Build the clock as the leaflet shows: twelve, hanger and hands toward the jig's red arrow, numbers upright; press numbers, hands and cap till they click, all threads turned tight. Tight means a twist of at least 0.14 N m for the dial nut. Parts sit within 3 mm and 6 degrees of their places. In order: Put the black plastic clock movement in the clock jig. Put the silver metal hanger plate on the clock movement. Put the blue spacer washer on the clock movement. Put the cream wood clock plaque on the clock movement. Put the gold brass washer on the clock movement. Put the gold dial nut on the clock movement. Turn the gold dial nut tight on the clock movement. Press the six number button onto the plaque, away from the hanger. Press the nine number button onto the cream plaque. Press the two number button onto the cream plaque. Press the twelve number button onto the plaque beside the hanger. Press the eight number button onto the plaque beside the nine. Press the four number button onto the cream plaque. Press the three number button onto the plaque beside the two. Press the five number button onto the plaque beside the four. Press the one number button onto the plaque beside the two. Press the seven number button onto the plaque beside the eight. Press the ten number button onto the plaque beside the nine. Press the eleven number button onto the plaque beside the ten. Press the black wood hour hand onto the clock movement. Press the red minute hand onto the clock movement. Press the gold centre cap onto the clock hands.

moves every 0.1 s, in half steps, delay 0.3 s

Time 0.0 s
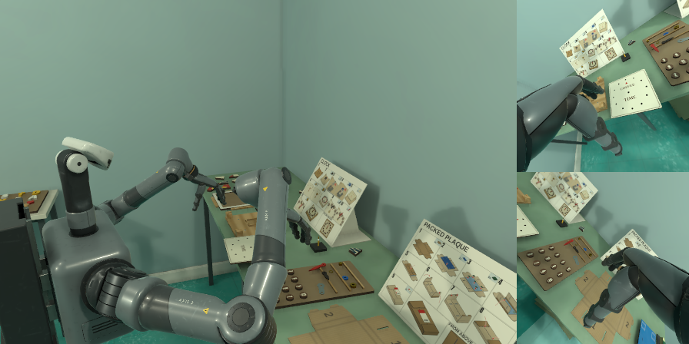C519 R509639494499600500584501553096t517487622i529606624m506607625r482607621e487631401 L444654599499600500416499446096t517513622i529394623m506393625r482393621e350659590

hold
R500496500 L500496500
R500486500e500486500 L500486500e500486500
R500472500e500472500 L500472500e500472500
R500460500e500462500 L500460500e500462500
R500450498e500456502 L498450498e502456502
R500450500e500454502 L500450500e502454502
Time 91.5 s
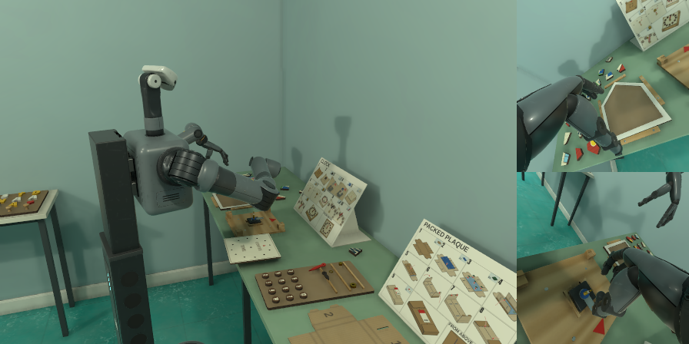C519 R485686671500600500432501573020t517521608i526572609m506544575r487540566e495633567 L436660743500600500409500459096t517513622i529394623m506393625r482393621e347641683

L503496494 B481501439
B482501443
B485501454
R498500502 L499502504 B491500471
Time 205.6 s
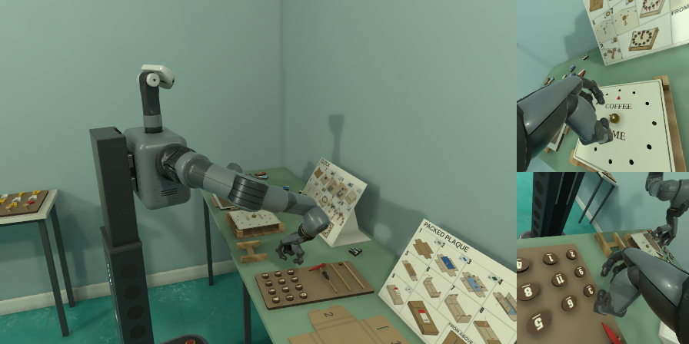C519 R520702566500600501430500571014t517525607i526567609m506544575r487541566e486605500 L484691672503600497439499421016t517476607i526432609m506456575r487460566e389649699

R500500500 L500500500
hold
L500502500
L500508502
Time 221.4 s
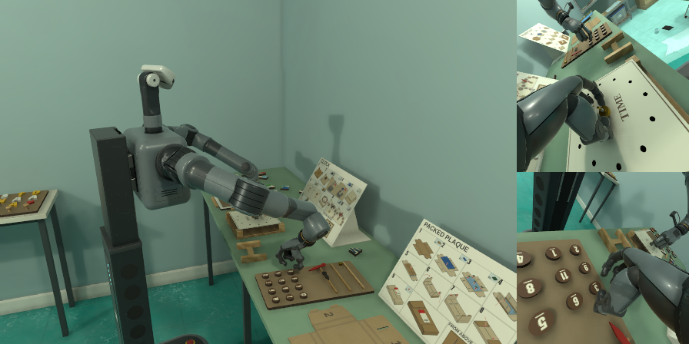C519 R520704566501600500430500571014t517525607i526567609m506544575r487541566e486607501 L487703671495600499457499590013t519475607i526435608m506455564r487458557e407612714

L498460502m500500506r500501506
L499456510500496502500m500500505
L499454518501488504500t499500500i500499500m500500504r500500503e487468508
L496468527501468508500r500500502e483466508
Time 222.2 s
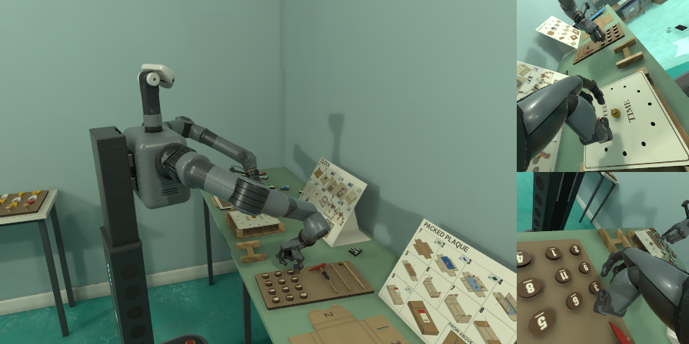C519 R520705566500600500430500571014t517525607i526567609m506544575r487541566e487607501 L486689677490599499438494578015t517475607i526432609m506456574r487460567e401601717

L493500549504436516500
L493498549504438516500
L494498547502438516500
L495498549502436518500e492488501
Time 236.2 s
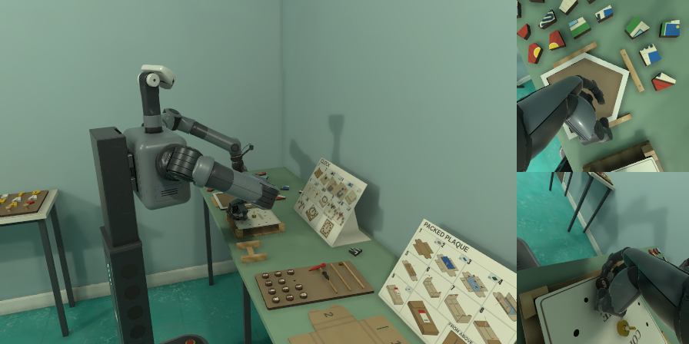C519 R466703665500600500420500560010t517527607i525564609m506544571r487540563e496633568 L475686740541571443528430434015t517475607i526432609m506456574r487460567e387594719

Rm500500497r500501497
R500498500
Rm500500497r500501498
hold
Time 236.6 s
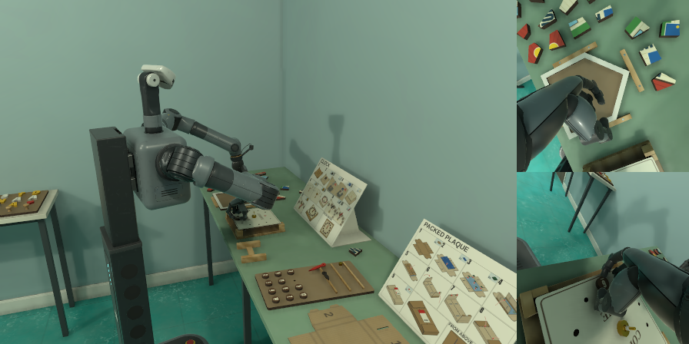C519 R466703665500600500419500559010t517528607i525564609m506544567r487541559e496633568 L475686740541571443528430434015t517475607i526432609m506456574r487460567e387594719

Rm500501498r500501499
R500500500500498500500t501508497i499491496
R500500500500494500500r500501499
R498502500500492500500t501509497i499490496
R498506500
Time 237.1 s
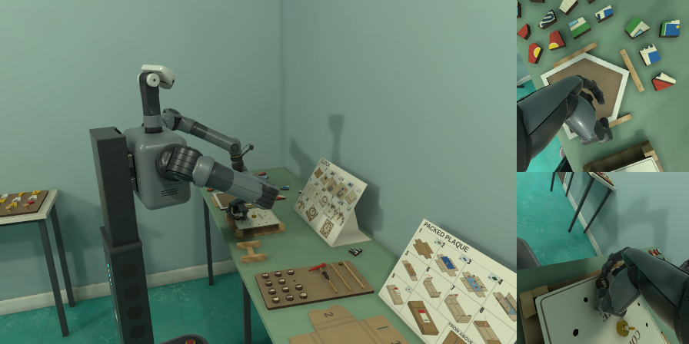C519 R466703665500600500419500559010t517528607i525564609m506544564r487542557e496633568 L475686740541571443528430434015t517475607i526432609m506456574r487460567e387594719

R500508500
R500510500
hold
R500508500
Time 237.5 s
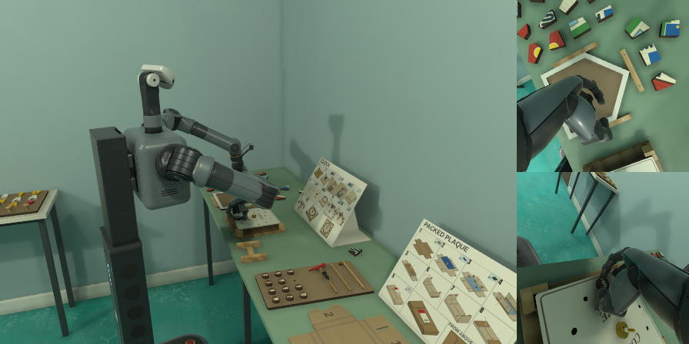C519 R466703665500600500417500556010t516528607i525564609m506545564r486543556e496633569 L475686740541571443528430434015t517475607i526432609m506456574r487460567e387594719

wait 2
R500506500t501505499i500495498
R500504500t500500501i500499500
R500502500t500499500i500501500
Rt500498500i500502500
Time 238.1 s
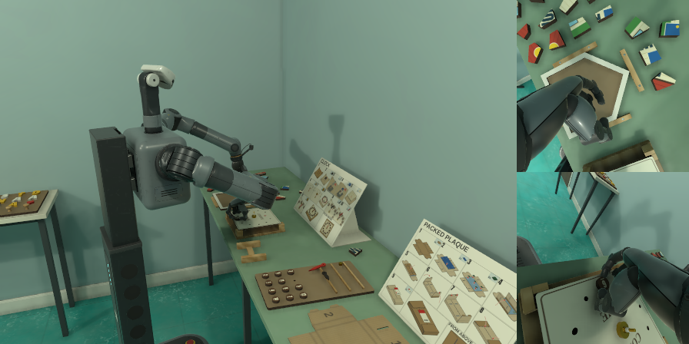C519 R466703665500600500417500556010t516528607i525564609m506545564r486543556e496633569 L475686740541571443528430434015t517475607i526432609m506456574r487460567e387594719

R500494500t500497501i500502500
R500484500t500498500i500502500
R500464500t500498499
R501452496t500500499i500502500m500499504r500499504
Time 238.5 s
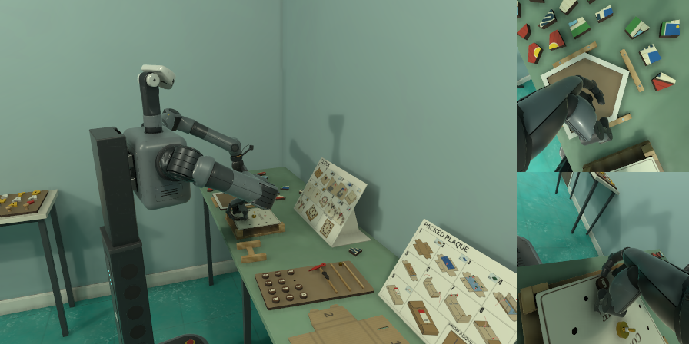C519 R466703665500600500417500556013t516525608i526565609m506545564r486543556e496633569 L475686740541571443528430434015t517475607i526432609m506456574r487460567e387594719

R509452479t501500500m500499507r500499505
R520464453500502500500m500499507r500499505
R533480419500506500500m500500506r500499505
R545494389500506500500m500500504r500499505e517478389
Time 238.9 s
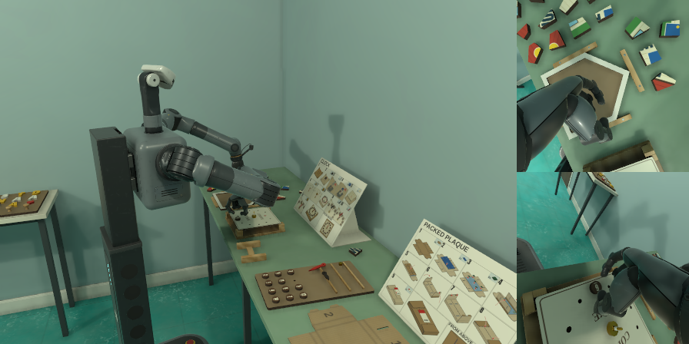C519 R467694664500600500417500556015t516524607i526568609m506544567r487542560e499629566 L475686740541571443528430434015t517475607i526432609m506456574r487460567e387594719

R549500376498506502500m500500503r500499504e510470380
R549500376498506502500
R550502378498506500500
R550502378498506500500
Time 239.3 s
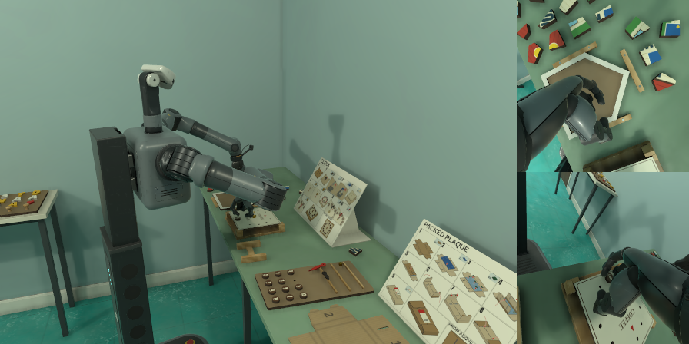C519 R476691642500600500420500560015t517524607i526568609m506544574r487541566e502624543 L475686740541571443528430434015t517475607i526432609m506456574r487460567e387594719

R551502376498506500500
R551502376498506500500
R551502376498506500500e462440416
R551502376498506500500e460436427
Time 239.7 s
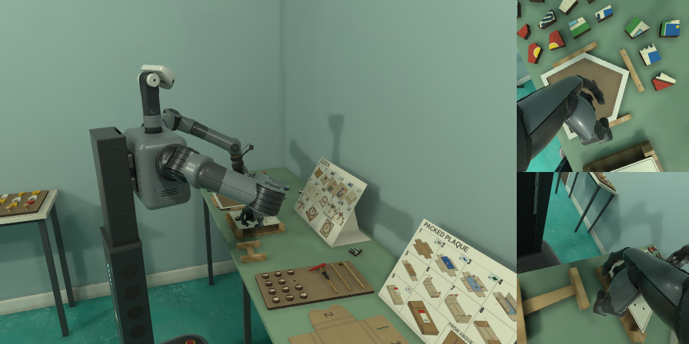C519 R487691615500600500423500564015t517524607i526568609m506544574r487540566e497616518 L475686740541571443528430434015t517475607i526432609m506456574r487460567e387594719

R551500376498508500500e457440439
R551502376498508500500e458444445
R552506378498508500500e462452461
R547516386498506500500e472464476
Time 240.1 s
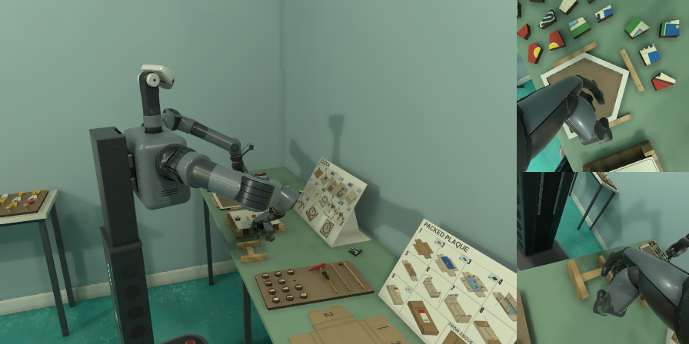C519 R498691588500600500426500568015t517524607i526568609m506544574r487540566e488603502 L475686740541571443528430434015t517475607i526432609m506456574r487460567e387594719

R535544416500504502500e488498489 Le502498500
R520566453
R509566481498500500500
R503552495
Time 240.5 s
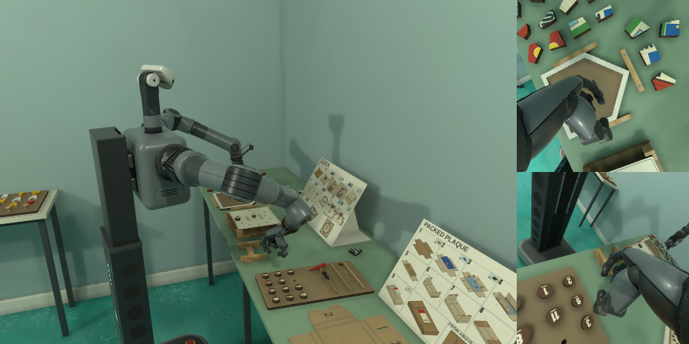C519 R507696565500600501430499571015t517524607i526568609m506544574r487540566e482596496 L475686740541571443528430434015t517475607i526432609m506456574r487460567e387594719

R498526500
hold
hold
R500500500
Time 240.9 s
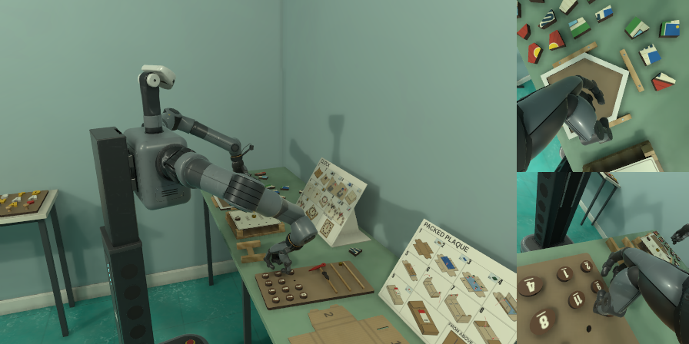C519 R508707563499600500430499571015t517524607i526568609m506544574r487540566e483603497 L476687740541571443528430434015t517475607i526432609m506456574r487460567e387593719

R502502500
R502512500
R502520500
R500520502
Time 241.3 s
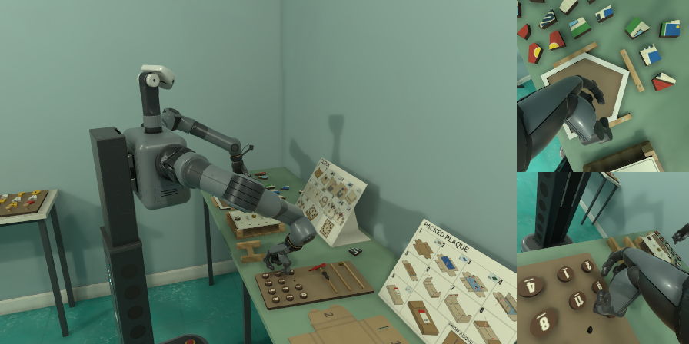C519 R508707563500600500430500571015t517524607i526568609m506544574r487540566e483603497 L475686740541571443528430434015t517475607i526432609m506456574r487460567e387593719

R500516500
hold
R500504498500500498500
hold
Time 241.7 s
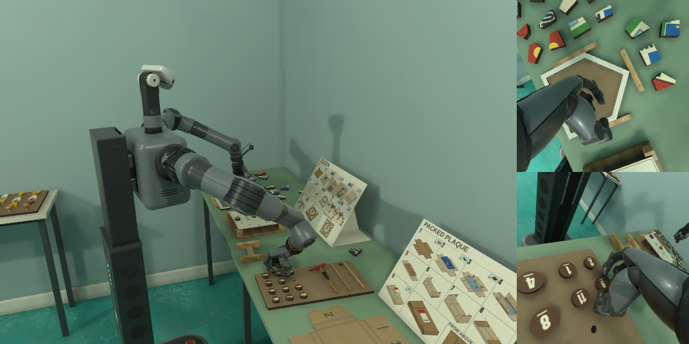C519 R508711563500600500430500571015t517524607i526568608m506544574r487540566e484606498 L475686740541571443528430434015t517475607i526432609m506456574r487460567e387593719

hold
Ri500500501
Rt500503500i500498501
R500502500t500505501i499496501
R500498500t500505500
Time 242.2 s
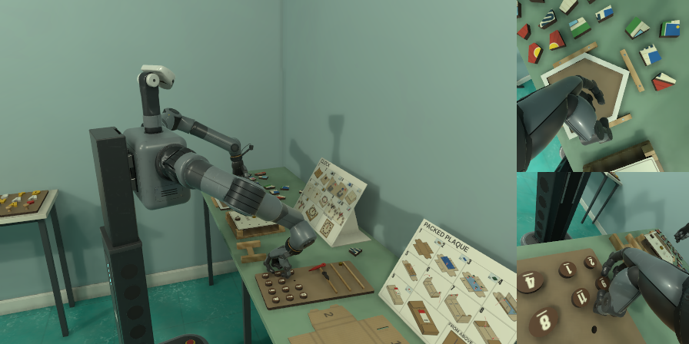C519 R508711563500600500430500571015t517524607i526568608m506544574r487540566e484606498 L475686740541571443528430434015t517475607i526432609m506456574r487460567e387593719

Rt500499500i499495500
Rt501500499i500499499
Rt501502498i500497498m500500499r500500499
Rt501507498i500496498m500500497r500500497
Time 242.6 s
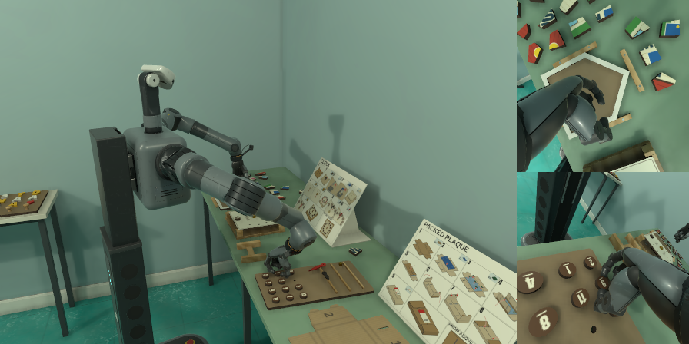C519 R508711563500600500430500571011t517527608i526565609m506544574r487540566e484605498 L475686740541571443528430434015t517475607i526432609m506456574r487460567e387593719

R500494498i500495498
R500484498i500494498m500500497r500500497
R500466500t501506499m500500497r500500497
R499450504m500500497
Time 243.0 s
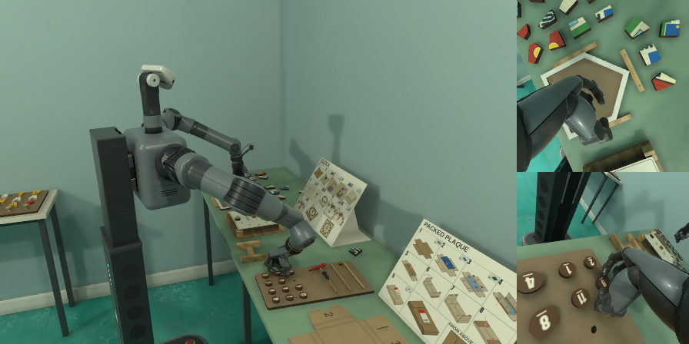C519 R508710563500600500430500571010t517527607i526564609m506544572r487540564e484605497 L475686740541571443528430434015t517475607i526432609m506456574r487460567e387593719

R495428521t501506498m500500497r500500497
R488418546
R481442581m500500497r500501497
R475476612502498502500e535530534
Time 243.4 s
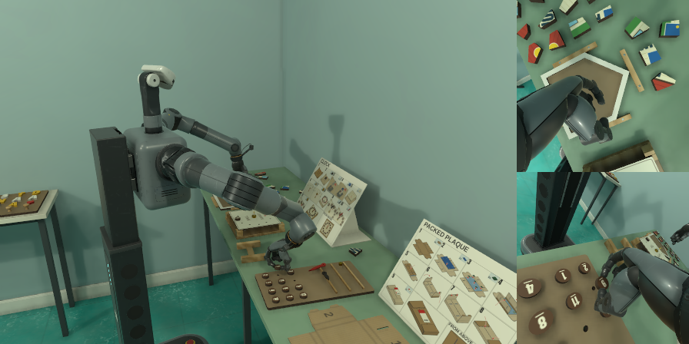C519 R508699565501600500430501571010t517528608i526564609m506544569r487540561e482599496 L475686740541571443528430434015t517475607i526432609m506456574r487460567e387593719

R471496627
R472498631m500501498r500501498
R470498631502498502500
R469500629
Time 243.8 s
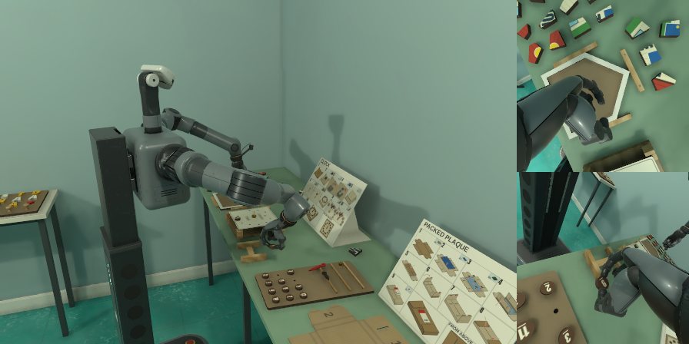C519 R503692586500600500429500570009t516528607i526564609m506544566r487541558e488603502 L475686740541571443528430434015t517475607i526432609m506456574r487460567e387593719

R469500629e540548587
R471500629e538538596
R471500629502498500500
R471500627
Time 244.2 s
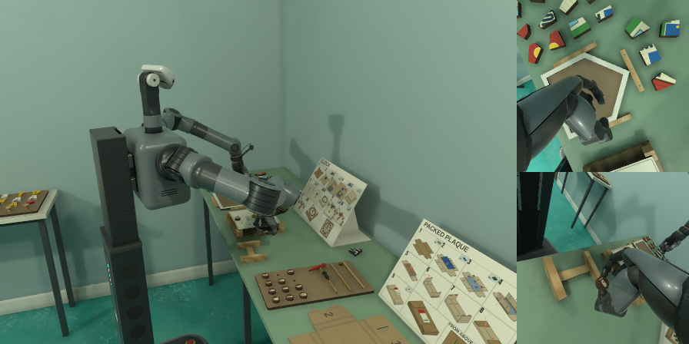C519 R497692615499600500428499570010t516528607i526564609m506545564r486542556e497615519 L475686740541571443528430434015t517475607i526432609m506456574r487460567e387593719

R471498627
R471498627502500500500
R471500627502498502500e494516620
R471502629e485510625
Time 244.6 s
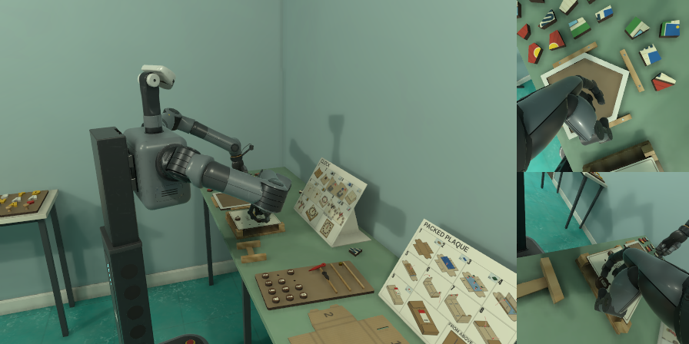C519 R490692643499600500427499569010t516528607i526564609m506545564r486542556e502623542 L475686740541571443528430434015t517475607i526432609m506456574r487460567e387593719

R471502629e473506625
R473504625502500500500e460504623
R477514608
R483528581502498500500
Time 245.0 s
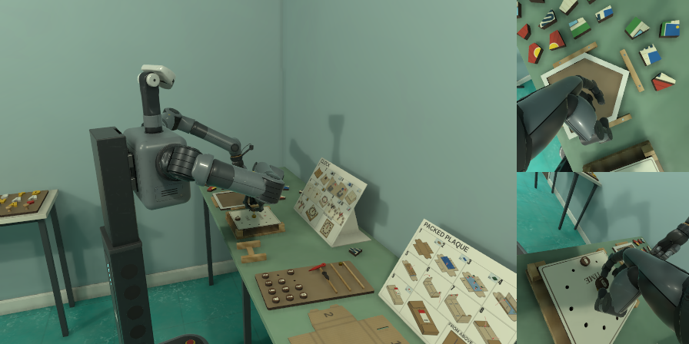C519 R484692671498600500427498568010t516528607i526564609m506545564r486542556e499626570 L475687740541571443528430434015t517475607i526432609m506456574r487460567e387593719

R492538544
R498542516
R502530502
hold
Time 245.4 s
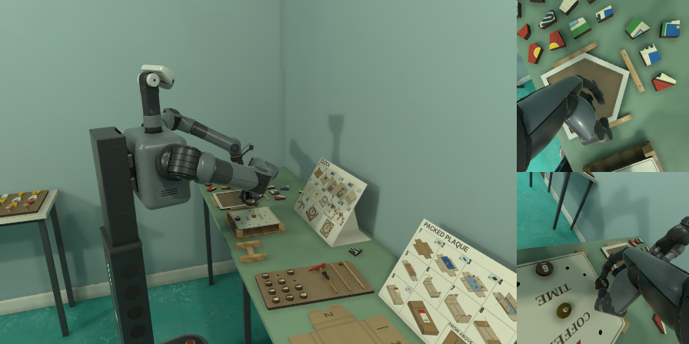C519 R480697689497600500426498567010t516528607i526564609m506545564r486542556e489627590 L475687740541571443528430434015t517475607i526432609m506456574r487460567e387593719

hold
hold
R502504500502512500500t502506498i499493497m500500499r500501500
R502506500502520500500t503508497i499491496
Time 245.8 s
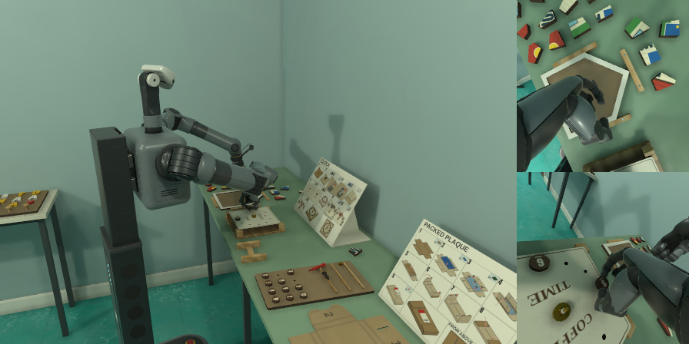C519 R480700690497600501426497567010t516528607i526564609m506545564r486542556e487629591 L475686740541571443528430434015t517475607i526432609m506456574r487460567e387593719

R500506500502514500500
R500506502t502509497
R499506506t502509497i499491496
R499506506
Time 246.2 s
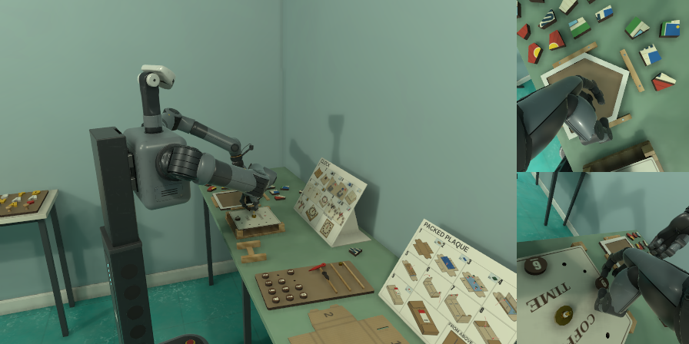C519 R480701690498600502432497574010t517528607i525564609m506545563r486543556e489630588 L475686740541571443528430434015t517475607i526432609m506456574r487460567e387593719

R500504500
R501504496
R501508496
R500510500
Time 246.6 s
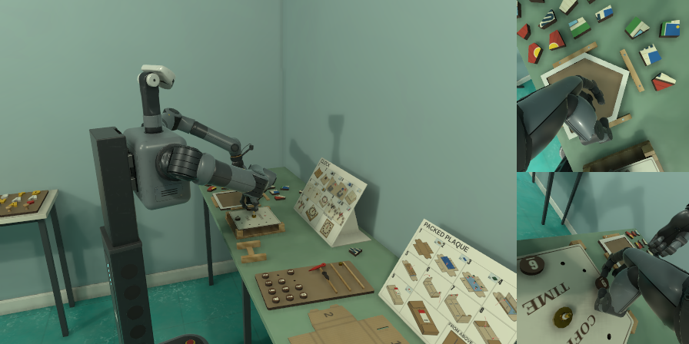C519 R480702690498600503433497574010t517528607i525564609m506545563r486543556e488630589 L475686740541571443528430434015t517475607i526432609m506456574r487460567e387593719

R500508500
R500510500
hold
hold
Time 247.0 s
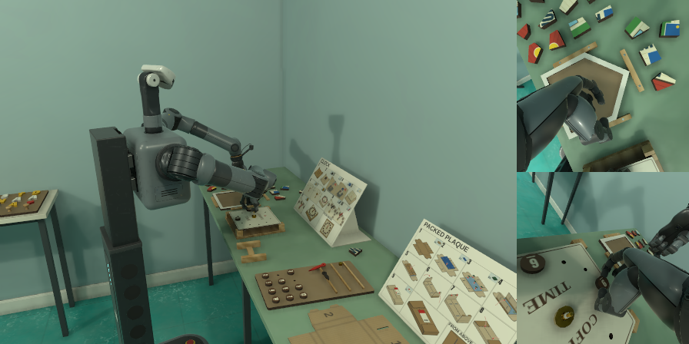C519 R480703690498600503433497574009t517528607i525564609m506545563r486543556e487631589 L475686740541571443528430434015t517475607i526432609m506456574r487460567e387593719

hold
R500506498t501504499i499495498
R500502498t499500500i500499500
Rt500499500i500501500
R500500500t500498500i500501500
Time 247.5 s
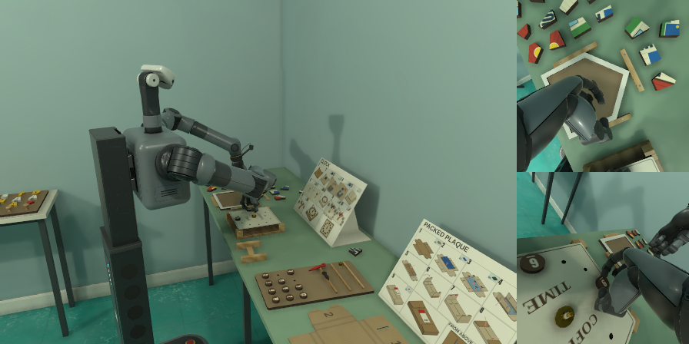C519 R480703690498600503433497574009t517528607i526564609m506545563r486543556e487631589 L475686740541571443528430434015t517475607i526432609m506456574r487460567e387593719

R500494500t501497500i500502500
R500486500i500502500
R498478500498500498500t500498500e512482498
R498476498495500495500i500502500m500499503r500499502
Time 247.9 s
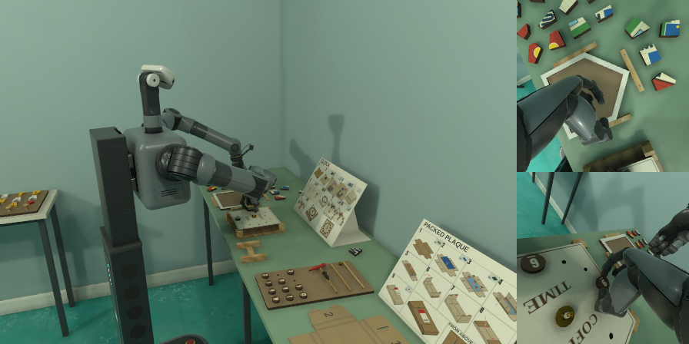C519 R480703690498600502433497574013t516526607i526566609m506545563r486543556e488631589 L475686740541571443528430434015t517475607i526432609m506456574r487460567e387593719

R498484500t500500501m500499507r500499505
R500494500m500498507r500499505
R500498500t501500501m500500506r500499505
Rm500501505r500499505
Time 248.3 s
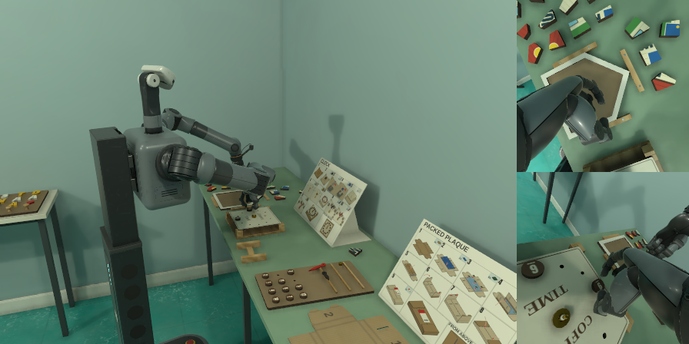C519 R480699690500600500433500574015t517524607i526568609m506544566r487542558e490628589 L475686740541571443528430434015t517475607i526432609m506456574r487460567e387593719

R502500498m500501504r500499505
R515502490
R526502482
R520504485
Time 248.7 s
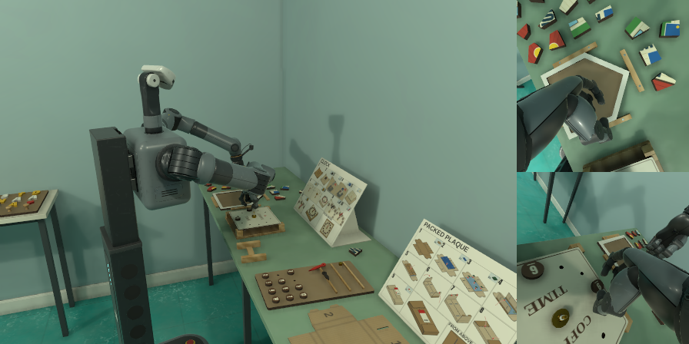C519 R480699690500600500432500574015t517524608i526569609m506544574r487541565e490628589 L475686740541571443528430434015t517475607i526432609m506456574r487460567e387593719

R507506493
R502508500
R498510500
R498510500500494500500
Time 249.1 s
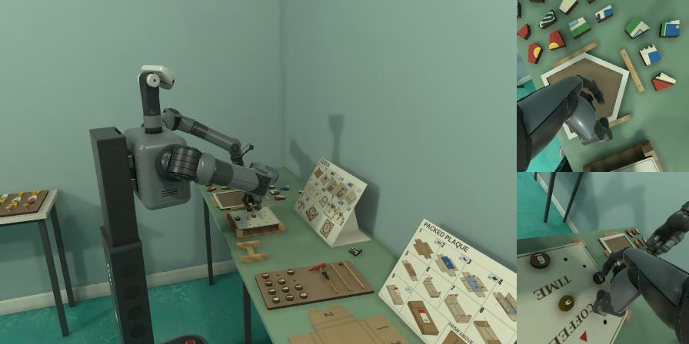C519 R484700687500600501432500574015t517524608i526569609m506544575r487541566e491628586 L476686740541571443528430434015t517475607i526432609m506456574r487460567e387593719

R500508502500490500500
R502508500500490500500
R502508500
hold
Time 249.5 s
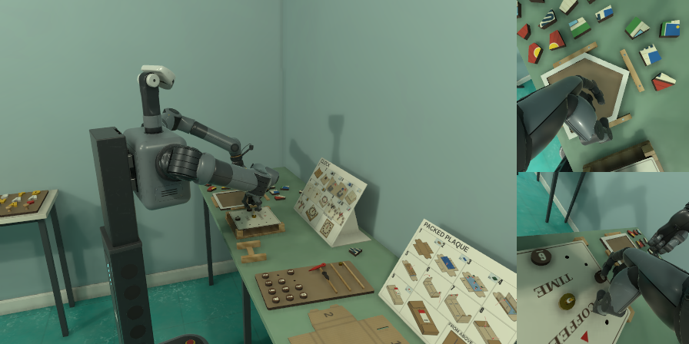C519 R484701688500600501430500571015t517524608i526568608m506544575r487541566e489629588 L475686740541571443528430434015t517475607i526432609m506456574r487460567e387593719

R502508498i500501502
hold
hold
Ri500502503
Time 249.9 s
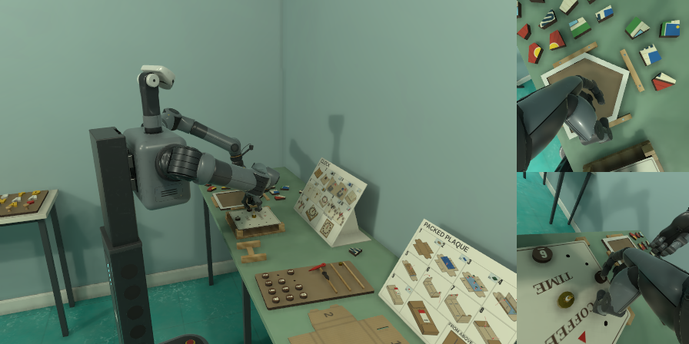C519 R484701688500600501428499569015t517524608i526568608m506544575r487541566e489629589 L475686740541571443528430434015t517475607i526432609m506456574r487460567e387593719

R502506498i500501503
R502498498i500501502
R502488498
R502476500
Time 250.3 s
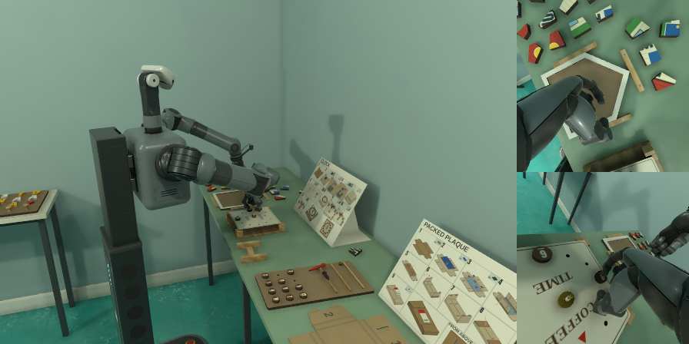C519 R484701688500600501428499570015t517524608i526567608m506544575r487541566e489629589 L475686740541571443528430434015t517475607i526432609m506456574r487460567e387593719

R500466500
R502464484500498500500i500500499
R503464463500494500500
R508476430500492500500e541488432
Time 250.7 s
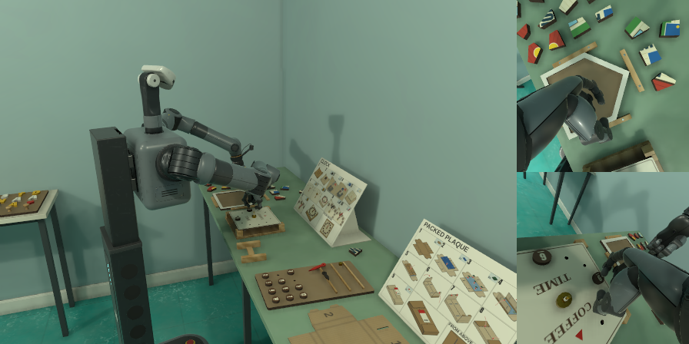C519 R484697688500600501428500570015t517524608i526568610m506544575r487541566e491627588 L475687740541571443528430434015t517475607i526432609m506456574r487460567e387593719

R510490400500490500500e543492405
R512498379500488500500e538496392
R511502373498486500500e527496389
R511502375498484500500e517494393
